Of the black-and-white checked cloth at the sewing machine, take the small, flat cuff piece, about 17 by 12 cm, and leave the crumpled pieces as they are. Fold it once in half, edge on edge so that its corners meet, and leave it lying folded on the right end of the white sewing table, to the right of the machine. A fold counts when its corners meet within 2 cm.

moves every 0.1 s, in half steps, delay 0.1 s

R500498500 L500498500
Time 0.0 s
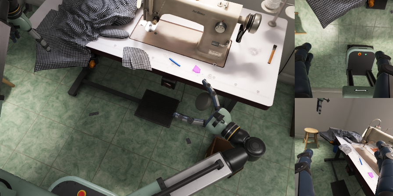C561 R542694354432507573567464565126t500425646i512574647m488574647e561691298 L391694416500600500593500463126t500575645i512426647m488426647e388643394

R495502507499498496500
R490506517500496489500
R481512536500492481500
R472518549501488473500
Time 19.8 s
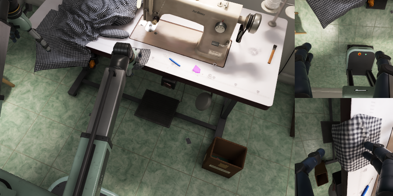C561 R489746431514590542528456585080t500451646i512549647m488548647e476692380 L391694416500600500593500463126t500575645i512426647m488426647e388643394

R500502500
hold
hold
R500502500
Ri500498500
Rm500499500
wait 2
R502502501t500508500i500491500m500491500
R502500505t500511500i500487500m500488500
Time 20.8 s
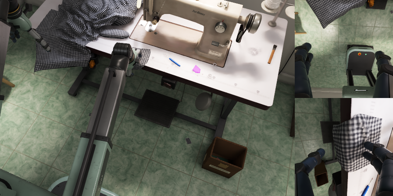C561 R489747431514590542528456585080t500451646i512549646m488548646e476693380 L391694416500600500593500463126t500575645i512426647m488426647e388643394

R502498507499502502500t500510500m500488500
R501498504497504501500t500509500i500488500m500488500
R499500502497506501500t500511500i500488500m500488500
R498500499498506499500t500511500i500488500m500488500
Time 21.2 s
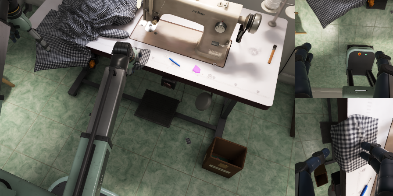C561 R489746432514589542529455585060t500463646i512540646m488540646e476692381 L391694416500600500593500463126t500575645i512426647m488426647e388643394

R497502497500506500500t500505500i500488500m500488500
R495502496500508500500t500505500i500501500m500501500
Rt500506498i500496499m500496499
R496502499497506501500t500502500i500498500m500498500
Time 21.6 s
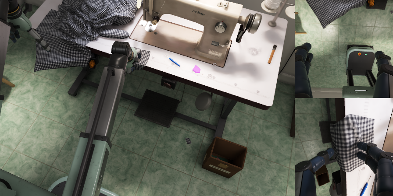C561 R489745431517589543532454583047t500472646i512536647m488536647e474692381 L391694416500600500593500463126t500575645i512426647m488426647e388643394

R498500499498506499500t500501500i500491500m500491500
R497498501t500510498i500491499m500491499
R499498502500504500500t500500501i500499500m500499500
R501500504t500498501i500495500m500495500
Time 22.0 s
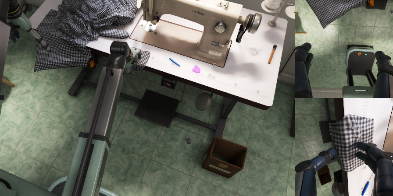C561 R489745431518589542535454582036t500479644i512532646m488532646e473691381 L391694416500600500593500463126t500575645i512426647m488426647e388643394

R502500505i500495500m500495500
R502500505500500500500i500495500m500495500
R501504503503500499500i500495500m500495500
R502506501510500495500t500502499i500498500m500498500
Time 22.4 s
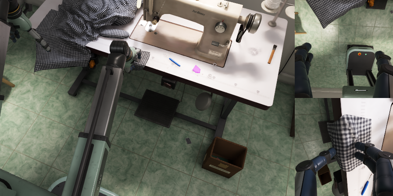C561 R489744432518589542535454581038t500475646i512530647m488530647e474691382 L391694416500600500593500463126t500575645i512426647m488426647e388643394

R500508500518500492500t500509498i500495499m500495499
R500510500525500490500t500515496i500490498m500490498
R500510500530500487500t500513496
R501508498530500487500t500507498
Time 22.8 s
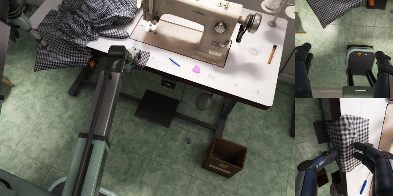C561 R489745433523582552533443576024t500485643i512526646m488526646e471696375 L391694416500600500593500463126t500575645i512426647m488426647e388643394

R501508498525500490500t500501500i500495499m500495499
R502506501518500492500t500499501i500497500m500497500 L500500500
R501504503512500496500t500498501i500499500m500499500
Rt500498502i500500501m500500501
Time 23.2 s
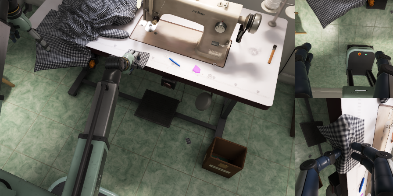C561 R489745432528573563529431567020t500485643i512523646m488523646e469701369 L391694416500600500593500463126t500575645i512426647m488426647e388643394

Rt500498501
hold
hold
hold
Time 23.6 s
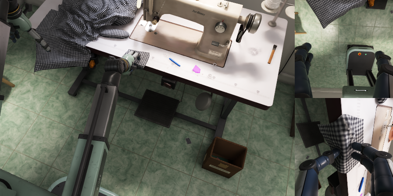C561 R489746433528571564529430565024t500482645i512524646m488524646e469701369 L391694416500600500593500463126t500575645i512426647m488426647e388643394

R501498498t500503499i500497499m500497499
Rt500508498i500494499m500494499
R499496497t500510497i500492498m500492498
R499494497t500510497i500492498m500492498
R499494497t500505499i500496499m500495499
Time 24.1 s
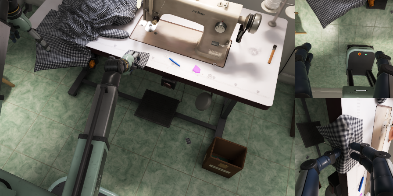C561 R489745432528571564529430565015t500488643i512519645m488519645e468701368 L391694416500600500593500463126t500575645i512426647m488426647e388643394

Rt500501500i500499500m500499500
R499494497t500501500i500499500m500499500
Rt500502500i500498500m500498500
R499492497t500503500m500497500
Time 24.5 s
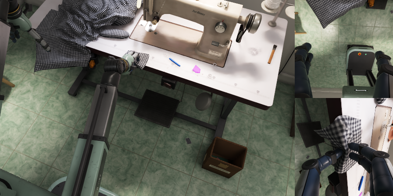C561 R489744432528572564529430565011t500489643i512517645m488517645e468700368 L391694416500600500593500463126t500575645i512426647m488426647e388643394

R499494497t500504499i500497500m500497500
R499494497t500505498i500496499m500496499
R499494497t500506498i500495499m500496499
Rt500506498i500495499m500495499
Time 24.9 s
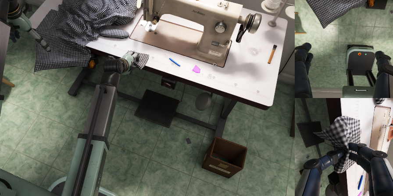C561 R488744431528572564529430565003t500493642i512513645m488514645e468700367 L391694416500600500593500463126t500575645i512426647m488426647e388643394

Rt500505498i500496499m500496499
R501498498t500506498i500496499m500496499
Rt500506498i500496499m500496499
hold
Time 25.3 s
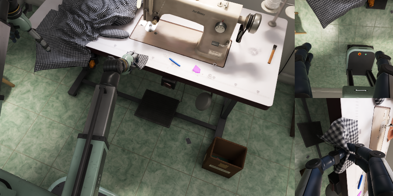C561 R488743431528572564529430565000t500497642i512510644m488510644e468699367 L391694416500600500593500463126t500575645i512426647m488426647e388643394

Rt500505498m500496499
Ri500496499
R502498501
R500486500m500496499
R501470498t500506498
R499450497m500495499
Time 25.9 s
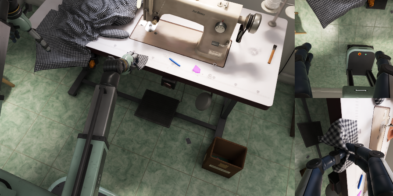C561 R488742431528571564529430565000t500497642i512509644m488510645e468698367 L391694416500600500593500463126t500575645i512426647m488426647e388643394

R499432496501502503500i500496499
R505414498502510511500t500506497i500495498m500494498
R511406500501518522500t500507497
R516418504503526529500
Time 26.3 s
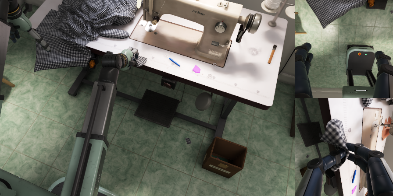C561 R488731430527572564533431564000t500497642i512510645m488510645e469687367 L391694416500600500593500463126t500575645i512426647m488426647e388643394

R517436506504530531500
R518458504506534530500i500494498
R518470504506536530500
R518476504506536530500
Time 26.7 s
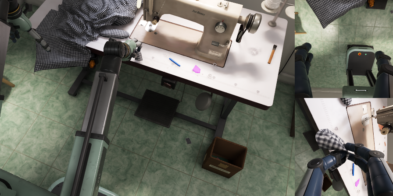C561 R491721431525575561555437554000t500498643i512510645m488510645e472678370 L391694416500600500593500463126t500575645i512426647m488426647e388643394

R518478504506536530500m500493498
R518478504509534529500
R516480502509534529500
R516482502507532528500m500493497
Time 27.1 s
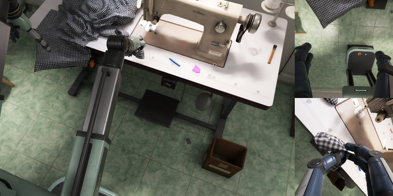C561 R494717432525577559575446538000t500497643i512510645m488510646e475674371 L391694416500600500593500463126t500575645i512426647m488426647e388643394

R516482504506530525500
R514484503505526521500
R509488503505520517500
R506492500503512510500
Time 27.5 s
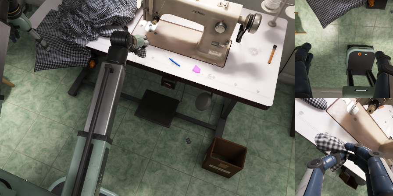C561 R497715432523578558588457522000t500497643i512509645m488510646e478672373 L391694416500600500593500463126t500575645i512426647m488426647e388643394

R502494501501506504500i500494498
hold
R500498500
Rt500508497
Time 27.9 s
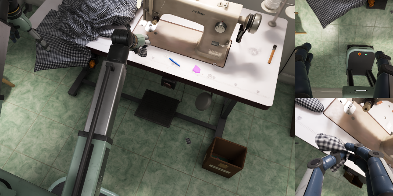C561 R497714432523578557590460519000t500497643i512509645m488510646e478671373 L391694416500600500593500463126t500575645i512426647m488426647e388643394

hold
hold
R510498495502506505500t500508496i500493497m500492497
R522498491505514510500
R540498484507522515500
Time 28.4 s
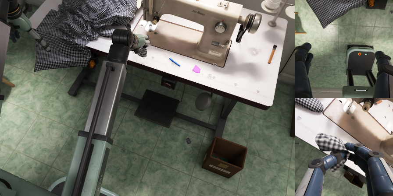C561 R498714432523578558591462516000t500498643i512510645m488510646e479671373 L391694416500600500593500463126t500575645i512426647m488426647e388643394

R552498480508528518500
R561498479512532521500
R566498477513536524500
R570498476512538526500
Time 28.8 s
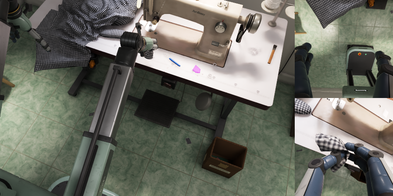C561 R508714429524578558596472497000t500498643i512510645m488510646e486672370 L391694416500600500593500463126t500575645i512426647m488426647e388643394

R570498476512538526500
R570498476512538526500
R568500476512538526500
R568500476512538526500
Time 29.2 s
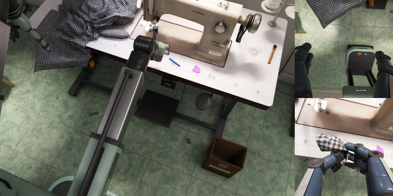C561 R519714425525577558596488474000t500498643i512510645m488510646e496672366 L391694416500600500593500463126t500575645i512426647m488426647e388643394

R568500476513538524500
R568498476513538524500
R568498477512536526500
R572498477512536526500
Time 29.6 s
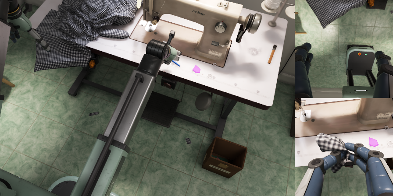C561 R531714420527577558588504453000t500498643i512510645m488510646e504672363 L391694416500600500593500463126t500575645i512426647m488426647e388643394

R572498477514536526500
R573500475517538525500
R573500475519536524500
R573500475522536523500
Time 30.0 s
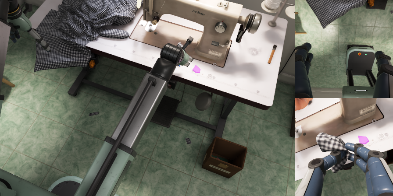C561 R543714417528576559574522437000t500498643i512510645m488510646e514673359 L391694416500600500593500463126t500575645i512426647m488426647e388643394

R575500474522534521500
R575502474524534521500
R575502474522534521500
R577502474524536523500
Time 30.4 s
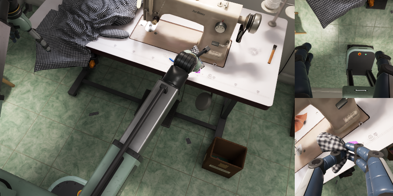C561 R556715412531571563556540428000t500498643i512510645m488510646e524676353 L391694416500600500593500463126t500575645i512426647m488426647e388643394

R577500474524536521500
R577500474524534521500
R575500474522534521500
R575502476522534523500
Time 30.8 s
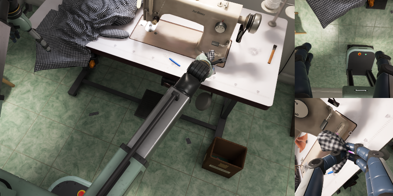C561 R569715408535566566535556425000t500498643i512510645m488510646e532678348 L391694416500600500593500463126t500575645i512426647m488426647e388643394

R576502476524534523500
R577504481524534521500
R577504485524534521500
R580506490530530517500
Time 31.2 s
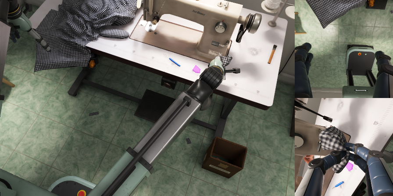C561 R582716405540562567512569429000t500498643i512510645m488510646e541681345 L391694416500600500593500463126t500575645i512426647m488426647e388643394

R581508493535526515500
R582512497538524512500
R582514502541522510500
R583516504542522508500
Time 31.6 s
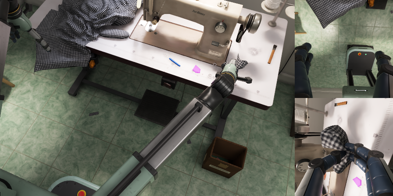C561 R596718404546551573496583445000t500498643i512510645m488510646e551688342 L391694416500600500593500463126t500575645i512426647m488426647e388643394

R583516506542522508500
R578514507538520507500
R570512506535518508500
R557510506530516506500
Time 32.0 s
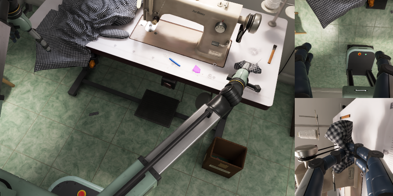C561 R610720406552536577486593466000t500498643i512510645m488510646e559698342 L391694416500600500593500463126t500575645i512426647m488426647e388643394

R544508503522512504500
R527504501514508503500
hold
hold
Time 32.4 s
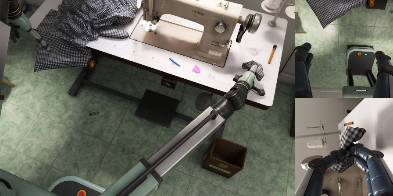C561 R616721406556529577482596476000t500498643i512510645m488510646e563702342 L391694416500600500593500463126t500575645i512426647m488426647e388643394

hold
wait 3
R497498501
hold
hold
